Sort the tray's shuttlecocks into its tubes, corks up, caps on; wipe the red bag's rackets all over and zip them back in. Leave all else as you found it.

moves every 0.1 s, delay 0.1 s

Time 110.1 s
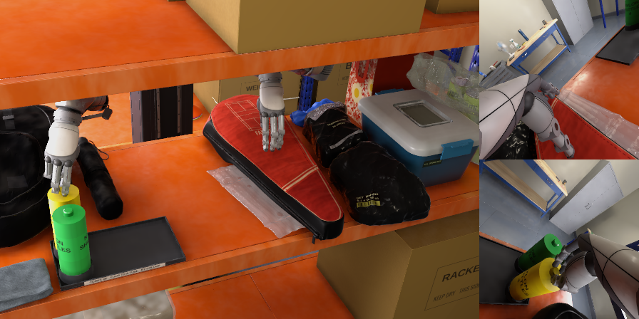C534 R405717538481598491503492400011t517538634i527569636m506563634r489546561e358672638 L529721614500600500485500599104t509510633i525388635m506387635r489387631e575703705

R500528500t501516495
R499527499t501516495
R499522499t501516495i498490497
R499515499t501516495
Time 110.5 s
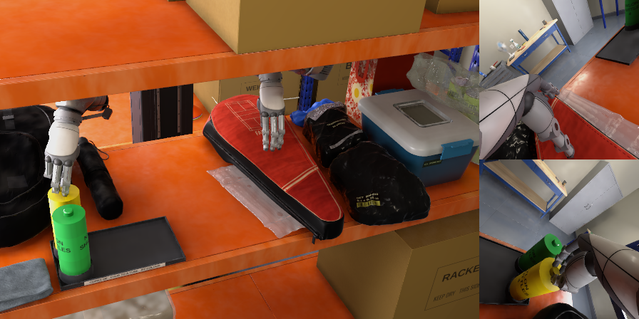C534 R405717538481598491504491400011t517539634i527569636m506563634r489546561e359672638 L529721614500600500485500599104t509510633i525388635m506387635r489387631e575703705

R499509500t501516495
R499502501t501516495
R499497501t501516495
R500492502t501517494
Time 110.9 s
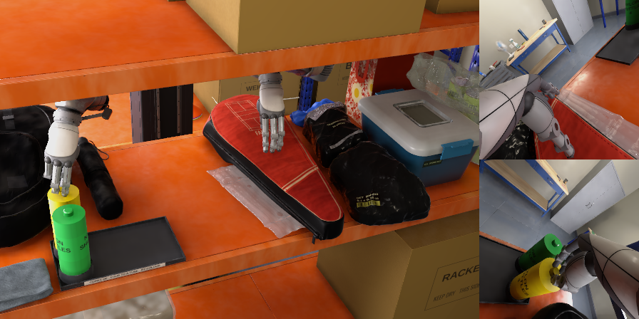C534 R405717538481598493504493400011t516538634i526568635m506562634r489546561e359672638 L529722613500600500485500599104t509510633i525388635m506387635r489387631e575703705

R500492503t502517494m500495498
R500493503t502517494
Rt501516494
Rt501516494
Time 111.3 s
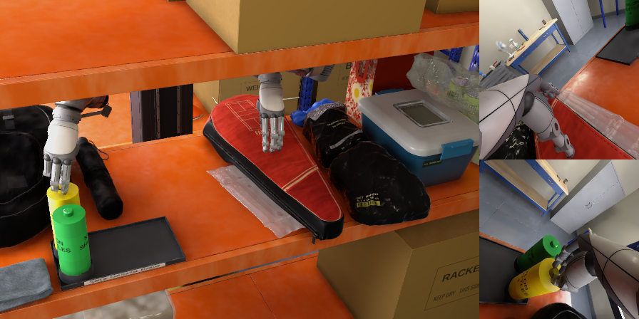C534 R405715538481598493504493400011t517538634i526568635m506562634r489546561e359671638 L529721613500600500485500599104t509510633i525388635m506387635r489387631e575703705

Rt501516494
R501500502t501516494
R501504502t501516494
R500507502t501516494
R500506502t501516494
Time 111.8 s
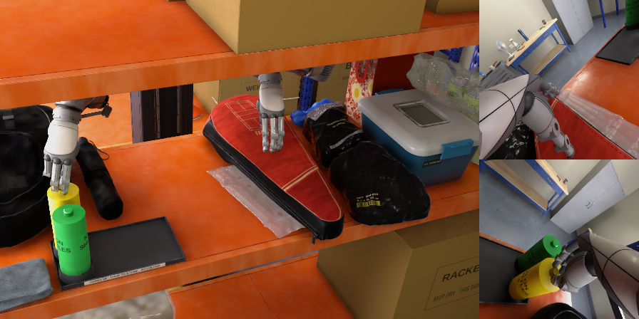C534 R405716538481598493503493400011t517538634i526569635m506562634r489546561e358671638 L529721613500600500485500599104t509510633i525388635m506387635r489387631e575703705

Rt502517495
Rt502517495
Rt502517495
Rt501513496i498493498m500496498
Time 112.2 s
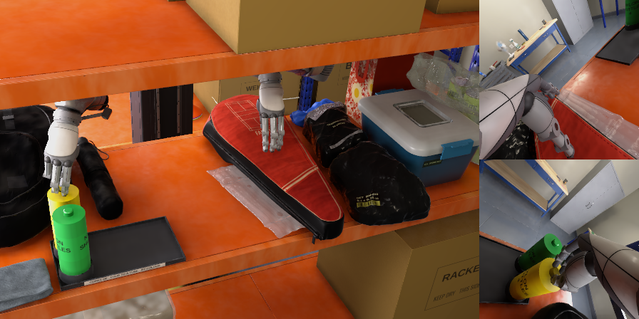C534 R405716538481598492504493400011t516538634i526568635m506562634r489546561e358672639 L529721613500600500485500599104t509510633i525388635m506387635r489387631e575703705

Rt500504499i499498500m500499500
Rt500499500i500501500m500501500
hold
Rt500499500i500501500m500501500
Rt500499500i500501500m500502501
Rt499496500i500503500m500504501
Rt498491500i500507500m500510501r500499503
Rt498485500i500509500m501517501r500498506
Rt497480500i499512500m501516501r500497507
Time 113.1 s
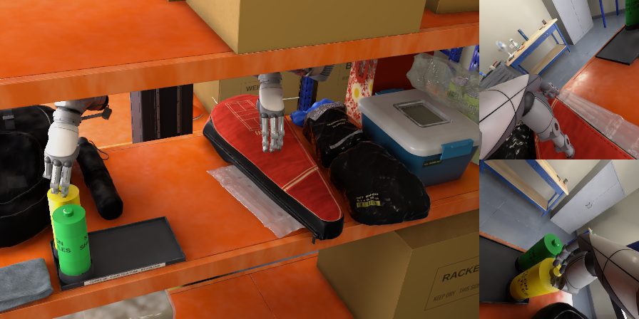C534 R405717538481598493504493400018t516535634i526573636m506567634r489546561e358672638 L529721613500600500485500599104t509510633i525388635m506387635r489387631e575703705

Rt497480500i499512500m501509501r500498507
Rt497483499i499509499m500502500
Rt498488500i500506500r500500503
Rt499494500i500498500
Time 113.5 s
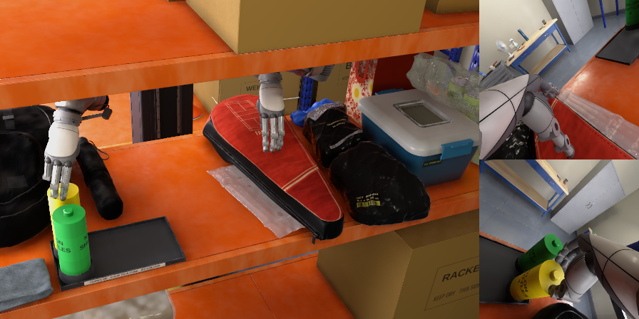C534 R405717538481598493504493400051t513516633i525586635m507581635r489543570e359672638 L529721613500600500485500599104t509510633i525388635m506387635r489387631e575703705

Rt500499501i500495500
Rt500502501i500494500
R500499501t501505501i500496500
R500490501t501506501
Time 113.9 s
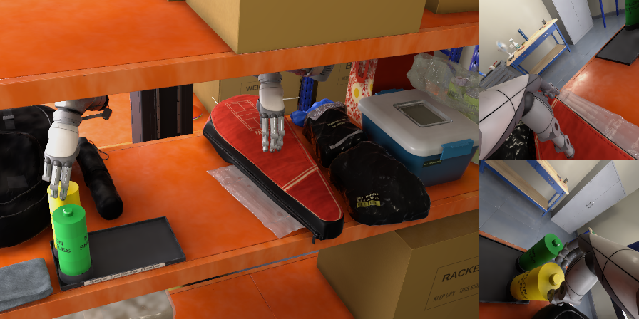C534 R405717538481598493504494400055t512511633i525583635m506581635r489543571e359672638 L529721613500600500485500599104t509510633i525388635m506387635r489387631e575703705

R501479501t501507500
R507471502t501514498i500493499m500493498r500500499e509491496
R516471504t502530493i499485497m500486496r500500497
R532479504t500500501i500501501m500502501r500500501
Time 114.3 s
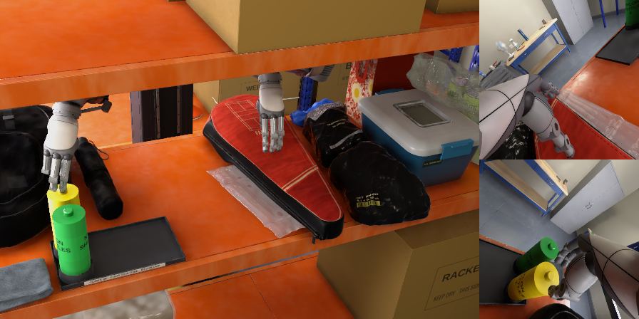C534 R406710538481598493503494400043t514520634i525579635m506579635r489543571e360670638 L528721613500600500485500599104t509510633i525388635m506387635r489387631e575703705

R546489504i501507501
R553496503500499498500t497485503r500500502
R554501503500497496500
R552507502500495493500
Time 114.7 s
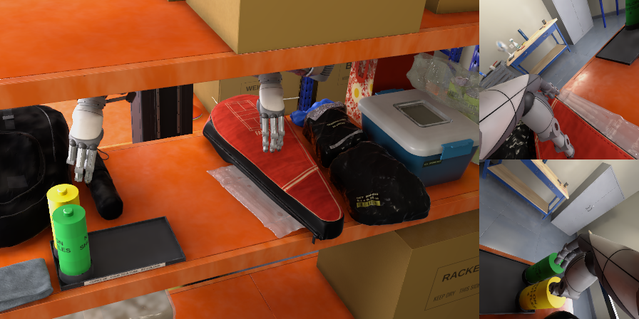C534 R423705538482598493504494400042t514522634i526580635m506580635r489543572e370670632 L529721613500600500485500599104t509510633i525388635m506387635r489387631e575703705

R550512501500494490500
R549517500500493488500e521513490
R549519499500492487500e520514491
R549520498501491487500e522516491
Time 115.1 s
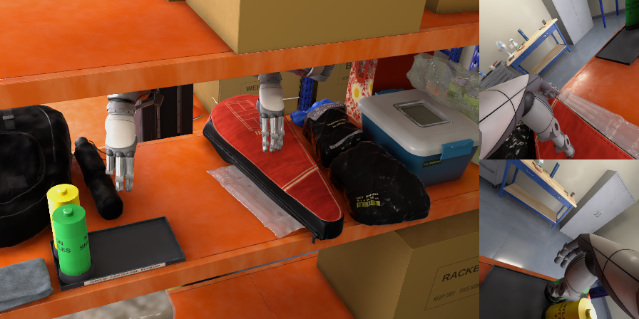C534 R445710537495600492511493401044t514521634i526581635m506581636r489543572e379674627 L529721613500600500485500599104t509510633i525388635m506387635r489387631e575703705

R549520498501491486500
R548520498500492486500
R548521498500492486500
R548521498500491486500
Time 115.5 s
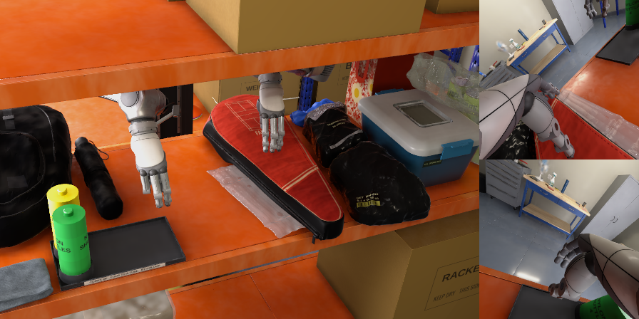C534 R467719534515599494522490403044t514521634i526581635m506581636r489543572e387681623 L529721613500600500485500599104t509510633i525388635m506387635r489387631e575703705

R548521498500492486500
R548521498500492486500
R548520498500492486500
R548521498500492487500
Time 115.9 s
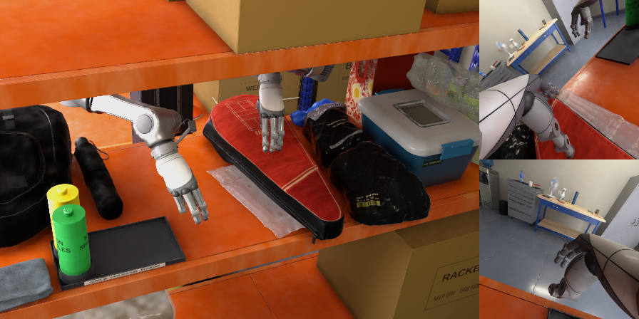C534 R488728532534594497531486406044t514521634i526581635m506581636r489543572e398691620 L529721613500600500485500599104t509510633i525388635m506387635r489387631e575703705

R546520497500492487500
R536516498500494490500
R525510499499496492500e530509502
R513504501
